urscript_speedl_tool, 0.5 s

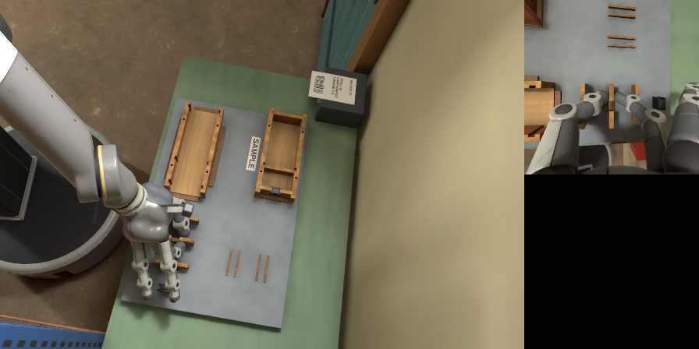R -89 911 213, 40 90 -16, -19 -8 -98, 8, tips 0 -17 176, 30 121 160, 0 14 178, -30 124 157. Base. Camera 969, 9 93 37, 100 -9 0

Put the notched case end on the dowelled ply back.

speedl(in_tool([0.031, -0.009, -0.069, 0.00, 0.01, 0.02]), a=5)
rq_move(255)
set_thumb([0.000, 0.015, -0.004])
set_index([0.000, -0.023, 0.019])
set_middle([0.000, -0.019, -0.007])
set_ring([0.000, -0.017, 0.013])
set_base([0.000, 0.000, 0.000])
